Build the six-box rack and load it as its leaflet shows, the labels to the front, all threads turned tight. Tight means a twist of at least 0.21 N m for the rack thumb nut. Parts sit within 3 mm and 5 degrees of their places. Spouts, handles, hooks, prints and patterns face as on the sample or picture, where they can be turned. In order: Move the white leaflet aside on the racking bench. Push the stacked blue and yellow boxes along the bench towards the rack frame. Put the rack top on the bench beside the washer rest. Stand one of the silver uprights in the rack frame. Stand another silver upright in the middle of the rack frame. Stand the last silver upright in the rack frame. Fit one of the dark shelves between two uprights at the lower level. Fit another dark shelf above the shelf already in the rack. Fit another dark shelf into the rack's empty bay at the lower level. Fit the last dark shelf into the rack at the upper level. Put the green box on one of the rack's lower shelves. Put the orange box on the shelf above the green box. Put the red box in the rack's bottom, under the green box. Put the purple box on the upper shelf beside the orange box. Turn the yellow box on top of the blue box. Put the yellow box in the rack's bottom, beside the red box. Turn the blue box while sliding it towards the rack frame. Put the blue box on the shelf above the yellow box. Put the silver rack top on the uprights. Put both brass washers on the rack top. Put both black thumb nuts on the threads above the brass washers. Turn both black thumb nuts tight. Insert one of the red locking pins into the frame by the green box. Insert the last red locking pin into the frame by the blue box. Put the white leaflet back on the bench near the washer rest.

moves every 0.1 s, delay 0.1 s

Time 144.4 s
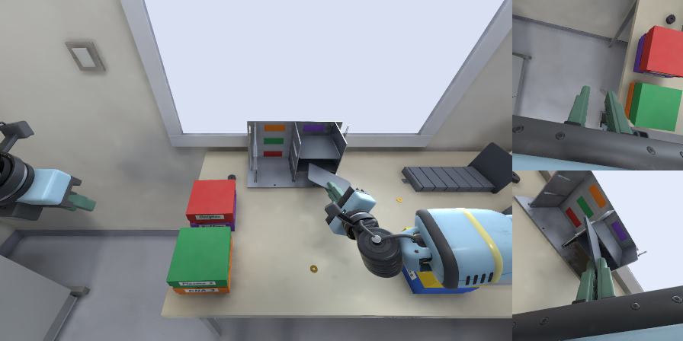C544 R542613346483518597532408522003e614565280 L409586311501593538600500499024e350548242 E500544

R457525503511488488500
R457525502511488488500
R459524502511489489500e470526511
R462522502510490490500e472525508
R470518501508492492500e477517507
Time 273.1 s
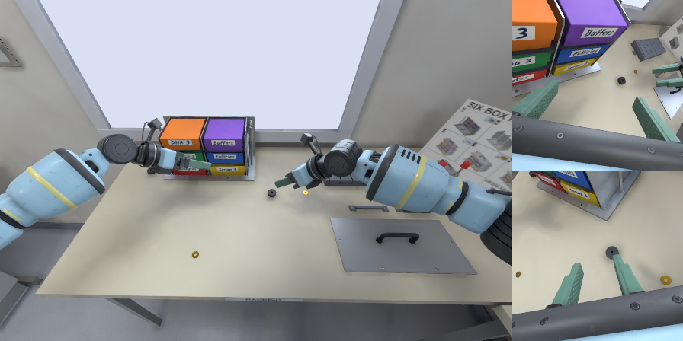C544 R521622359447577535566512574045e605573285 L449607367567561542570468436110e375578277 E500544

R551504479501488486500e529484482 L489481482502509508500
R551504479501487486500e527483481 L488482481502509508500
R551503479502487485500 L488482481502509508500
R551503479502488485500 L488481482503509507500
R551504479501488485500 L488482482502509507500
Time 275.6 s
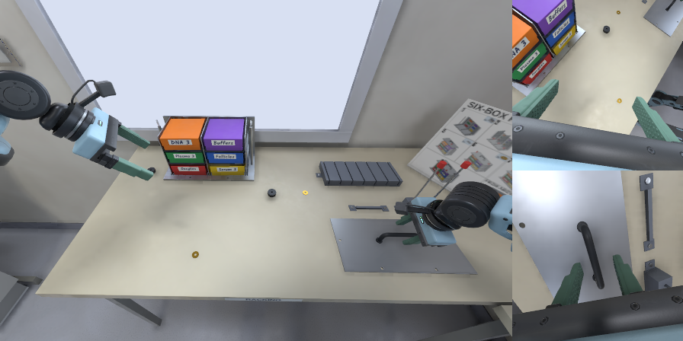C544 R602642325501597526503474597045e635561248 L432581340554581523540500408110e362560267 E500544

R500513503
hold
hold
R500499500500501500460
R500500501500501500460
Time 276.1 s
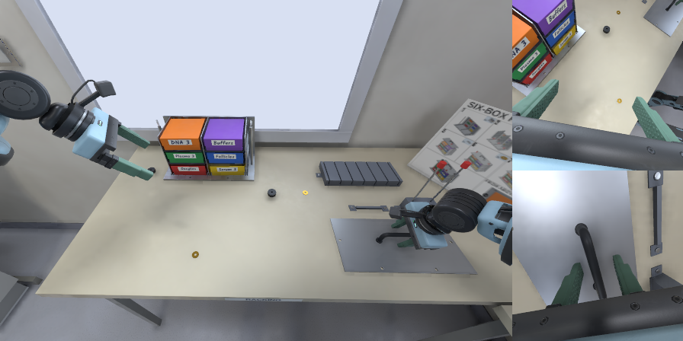C544 R602645326501597526503474597043e634562249 L432581341554581523540500408110e362560267 E500544

R500500501500500500460
R500500500500500500472
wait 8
R500499500
R500498500
hold
hold
R500488500
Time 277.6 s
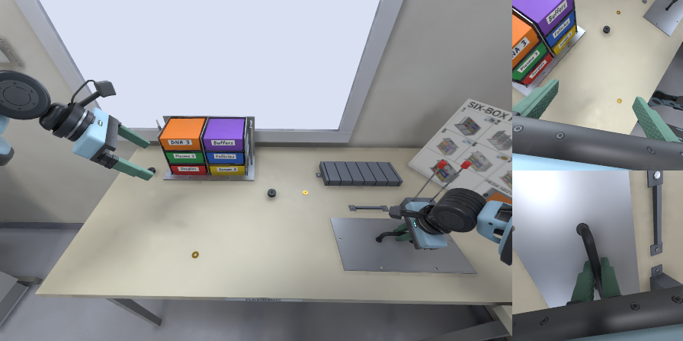C544 R602646326501597526504474597011e634562249 L432581340554581523540500408110e361560267 E500544

R498477501
R488471503
R476472503500499500500e498493508
R464472505e494495517
R457473506e490499523
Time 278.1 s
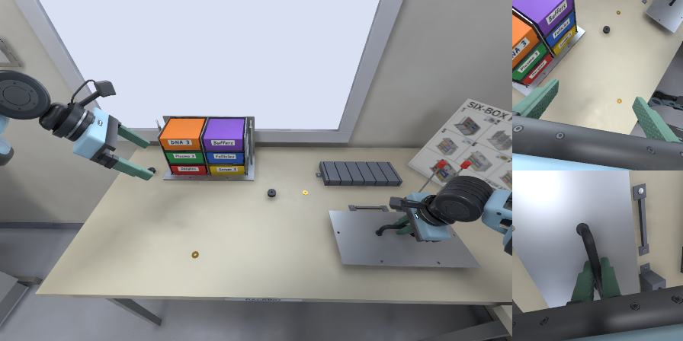C544 R595634327501597526503474596011e634559252 L432581340554581523540500408110e361560267 E500544

R453474507e488500526
R453473508e485498529
R453474508500499500500e482497532
R454474508
R454474510
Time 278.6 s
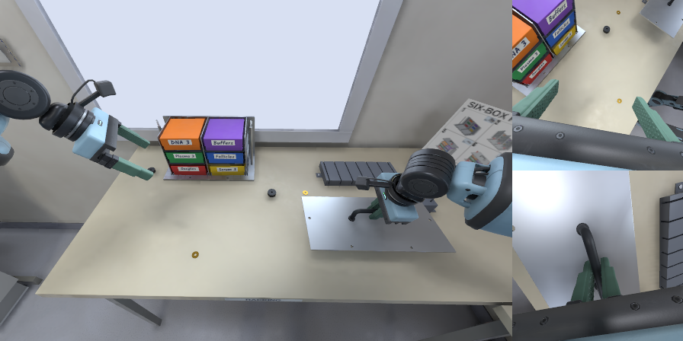C544 R570620332501597526503474597011e625558268 L432581340554581523540500408110e361560267 E500544

R454474512
R455474515
R456475516
R456475518500499500500e466489531
R457476520e464487529
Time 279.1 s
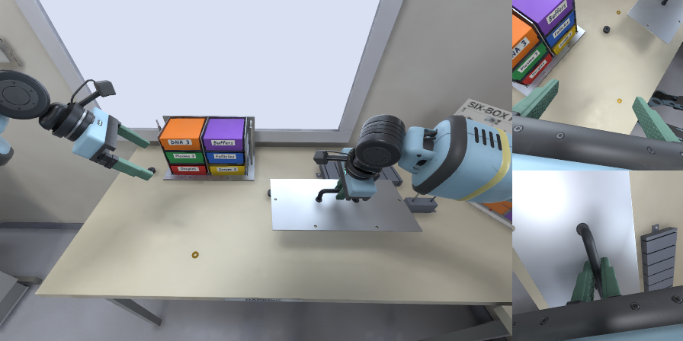C544 R546607339501597526503474597011e608555286 L432581340554581523540500408110e361560267 E500544

R459476522e462488526
R459476523501499501500e460489523
R459476524e459489521
R460477524e456488519
R460477525e454487516
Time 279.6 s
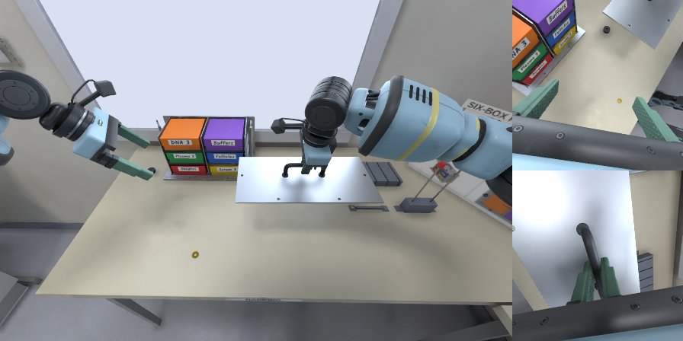C544 R523595352500597526502474597011e586549299 L432581340554581523540500408110e361560267 E500544

R460475525e452485513
R461478524e450487511
R463480523e451487507
R470483518e458489503
R479486513e469491500
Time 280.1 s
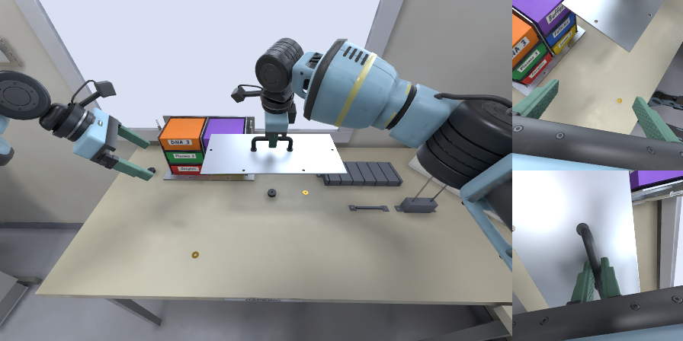C544 R503584365500597526501474597011e560542304 L432581340554581523540500408110e362560267 E500544

R491492506e484495500
R498497502500499500500e495498500
R501498500e500499500
R500498499500500500500e500499500
R500498499e500499500
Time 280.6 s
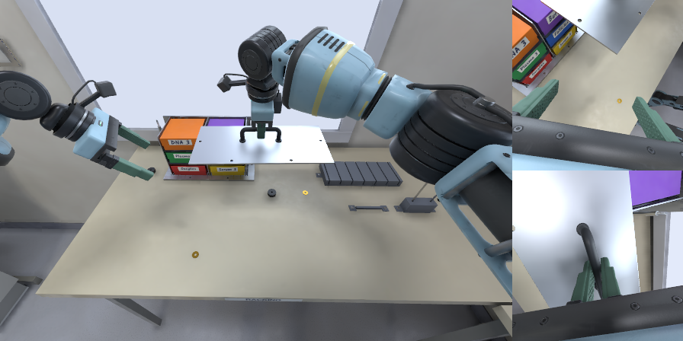C544 R499582368500597526501474597011e556542304 L432581341554581523540500408110e361560267 E500544

Re500499500
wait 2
B502503500
B506508500
B511513500
B516518500
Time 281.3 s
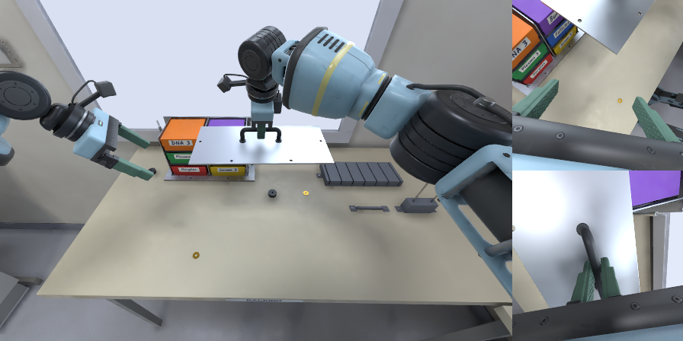C543 R499582368500596526501474596011e555542305 L432581341553581523540500408110e360560268 E500544

B520523499
B524527499
B526531499
B528533499
B530535499
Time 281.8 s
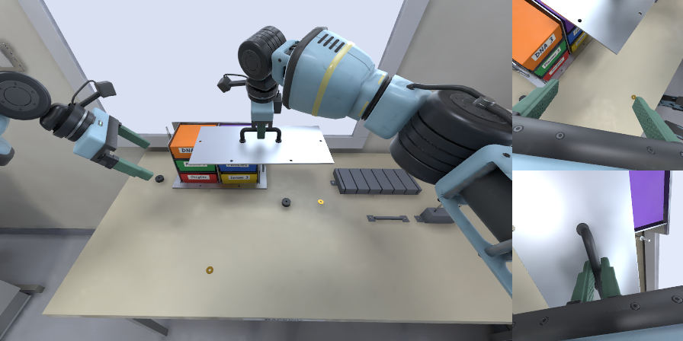C544 R499582368500597526501474597011e554542306 L432581341553581523540500408110e360560269 E500544

B531536500
B531537500
B531536499
R500498499 B530534499
B527532499
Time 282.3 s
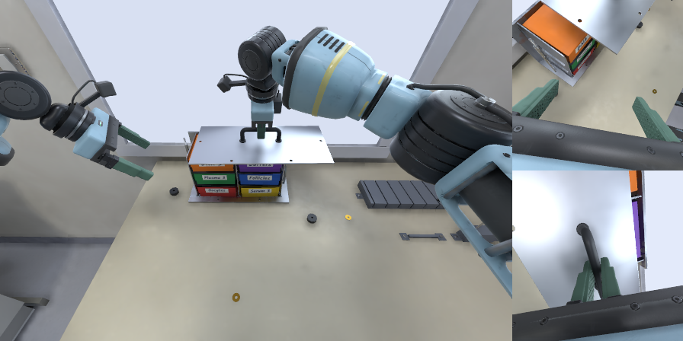C544 R499583368500597526501474597011e555542306 L432581341554581523540500408110e360560269 E500544

B525529499
B522525499
B518521500
B514517500
B510512500
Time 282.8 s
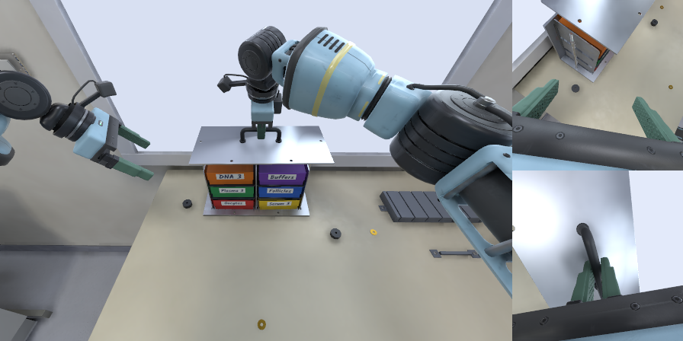C544 R499583368500597526501474597011e556542304 L432581341554581523540499408110e361560267 E500544

B505506500
hold
hold
hold
hold
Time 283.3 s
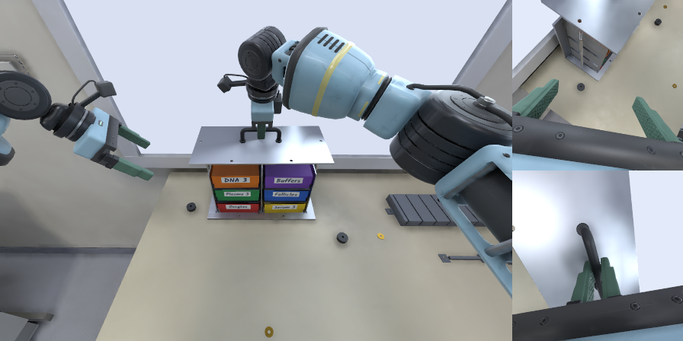C543 R499583368500597526501474597011e556542304 L432581341554581523540500408110e361560267 E500544

hold
hold
hold
hold
R501505499
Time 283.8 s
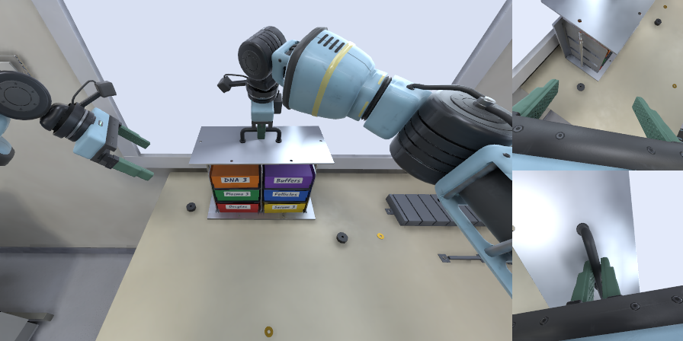C544 R499583368500597526501474597011e556542304 L432581341554581523540500408110e361560267 E500544

R501512499
R501514499
R501510499
R501505499
hold
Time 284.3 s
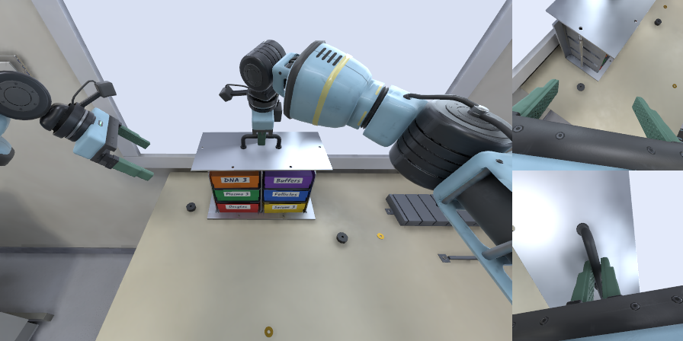C544 R499589368500597526501474597011e558545304 L432581341554581523540500408110e362560267 E500544

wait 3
R500498499
hold
hold
R501501500500501500500
R502504501
R502505501499501500500
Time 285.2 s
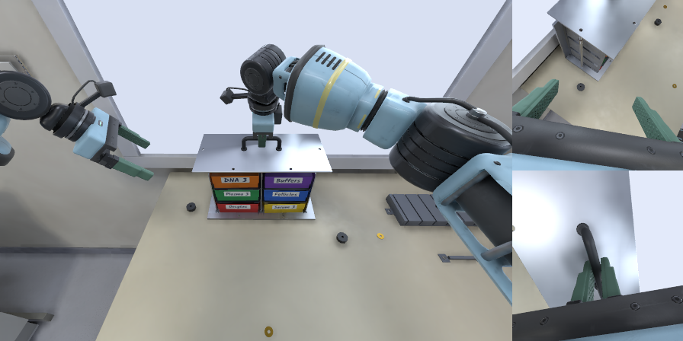C544 R500590368500597526502474597011e558546304 L432581341554581523540500408110e362560267 E500544

R501503501
R499503500
R499502499
R500501499
hold
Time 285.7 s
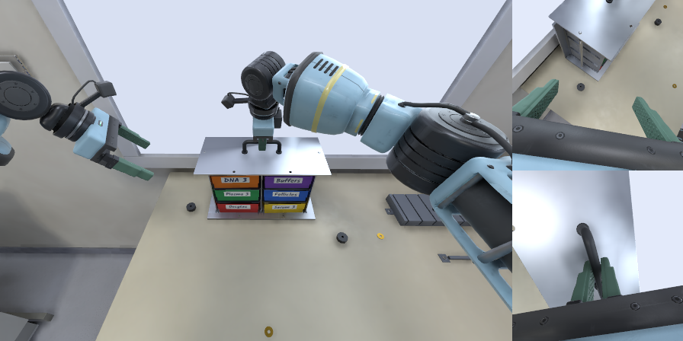C544 R500593369501597525502475597011e558548304 L432581341554581523540500408110e362560267 E500544

hold
hold
R500501499
R500504499
R500507500
R500506500
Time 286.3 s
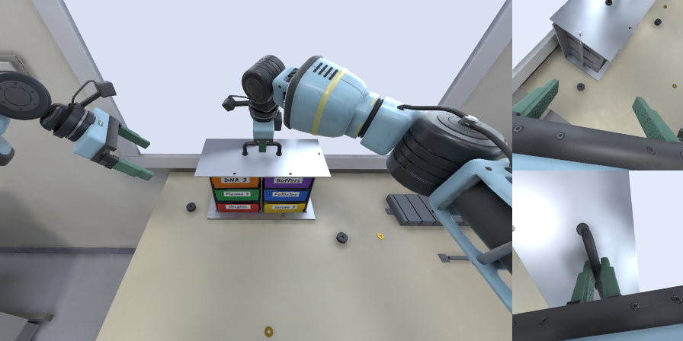C544 R500595369500597525502475597011e558549304 L432581341554581523540500408110e362560267 E500544

R500506499
R499505499
hold
hold
hold
R500502500500500501529
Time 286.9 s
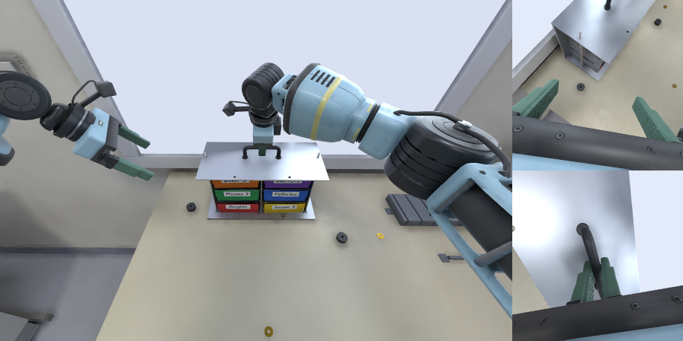C544 R500598369501597525502475597011e558550304 L432581341554581523540500408110e361560267 E500544

hold
R500502500500500500500
R500500500
hold
hold
R500493498 L503502497500499501460
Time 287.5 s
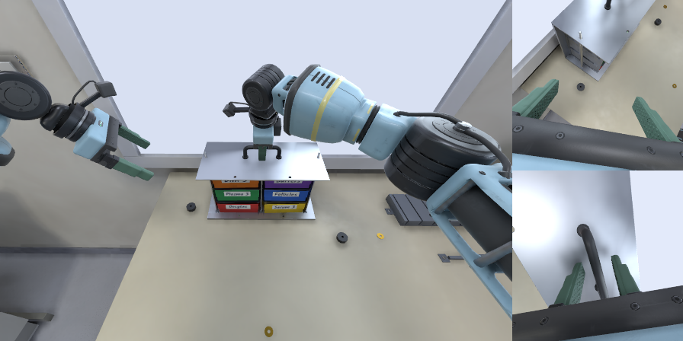C544 R500598369500597526502474597041e558551305 L432581341554581523540500408110e362560267 E500544

R500482495 L509508491499498502460
R508474491500502500492 L516514484497496503460
R522472486499507501500e525484499 L521520479496495504500
R536476483497511501500 L526523475496494504500
R545485482496514502500 L528524473495494505460
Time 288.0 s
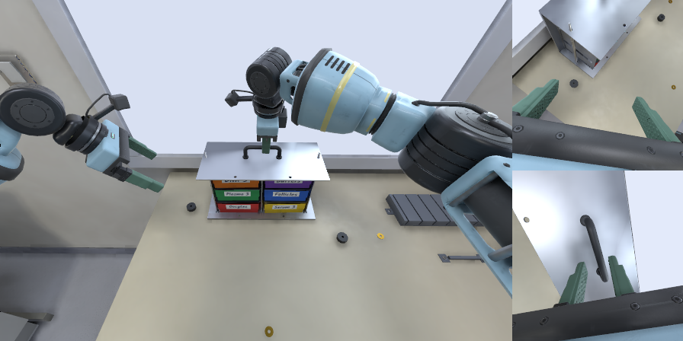C544 R506587364501597525509475596033e568545304 L439588333548585523546498411099e362562267 E500544

R550491481496515502500 L528525472495494505460
R552493482496516502500 L528525473495493505460
R552496481496517502500e545500485 L528525473495493505469
R552502481496516502500e544502483 L527524473495494505500
R550509481496516502500e542506481 L528525472495494505500
